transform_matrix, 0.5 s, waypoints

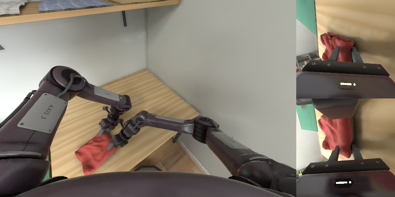R 295 217 837, -28 65 -71, 51 -52 -68, 40. L 376 296 837, -43 53 -73, 51 -52 -68, 40. Base. Head 0 50. Camera 133 1 1487, 64 0 -77, 0 -100 0
right matrix: 0.812 0.511 -0.280 0.295 0.553 -0.522 0.649 0.217 0.186 -0.682 -0.707 0.837; gripper: 0.040
left matrix: 0.742 0.515 -0.429 0.376 0.668 -0.518 0.534 0.296 0.053 -0.683 -0.728 0.837; gripper: 0.040
base: 0.000 0.000 0.000
head: -0.001 0.871

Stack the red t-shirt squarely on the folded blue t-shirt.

right matrix: 0.812 0.514 -0.278 0.297 0.552 -0.521 0.651 0.213 0.190 -0.682 -0.706 0.833; gripper: 0.012
left matrix: 0.743 0.516 -0.427 0.378 0.667 -0.523 0.530 0.292 0.050 -0.678 -0.733 0.833; gripper: 0.012
